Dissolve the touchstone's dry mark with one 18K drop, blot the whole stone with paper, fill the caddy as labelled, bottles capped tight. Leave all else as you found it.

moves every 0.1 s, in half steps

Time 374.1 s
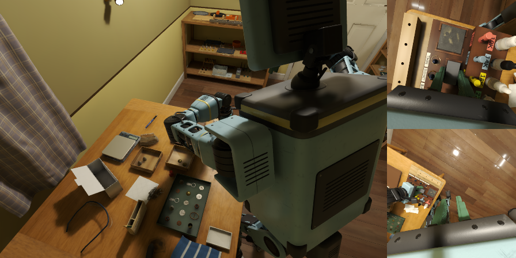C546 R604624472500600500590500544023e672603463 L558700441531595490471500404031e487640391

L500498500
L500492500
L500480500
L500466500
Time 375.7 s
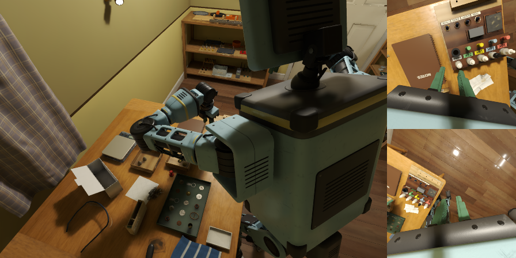C546 R604624472500600500590500544023e672603463 L522673429512599512575499434031e460627370

L408488463490422507500e463480443
L408486463490422507500e466478443
L408486463490422505500e472480443
L410486461489422500500
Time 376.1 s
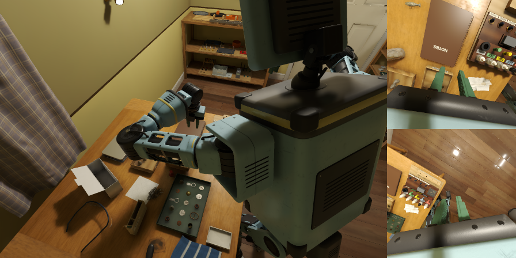C546 R604624472500600500590500544023e672603462 L502671421502600508599499487031e453623357

L411486463489424500500
L416488464489426500500
L428490468490438499500
L450492477493456499500
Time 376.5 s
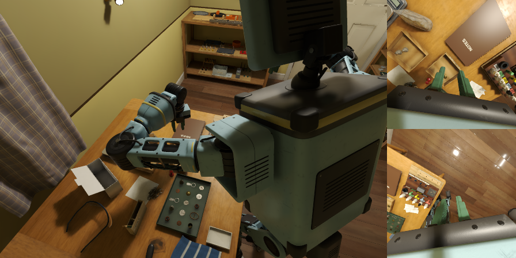C546 R604624472500600500590500544023e672603462 L485668414500600501593499536031e449620346

L473494488497474500500
L490498496
hold
hold
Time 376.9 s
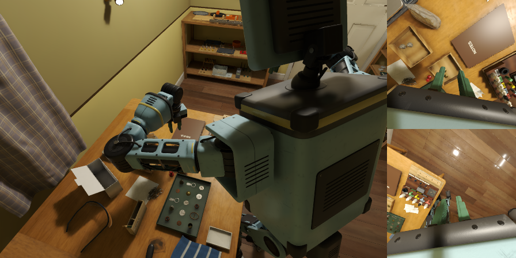C546 R604624472500600500590500544023e672603462 L482668413500600500590500543031e448620343

L500500500
hold
hold
hold
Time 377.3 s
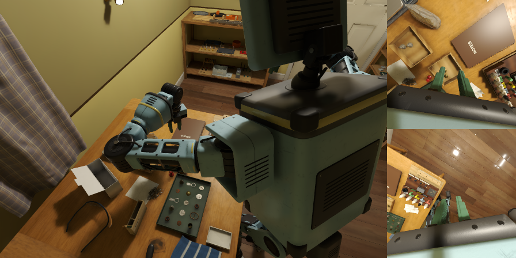C546 R604624472500600500590500544023e672603462 L482668413500600500590500543031e448620343

hold
hold
hold
hold
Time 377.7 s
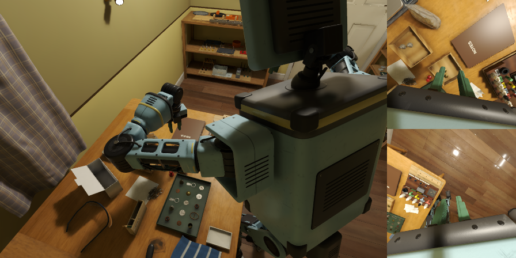C546 R604624472500600500590500544023e672603462 L482668413500600500590500543031e448620343

done
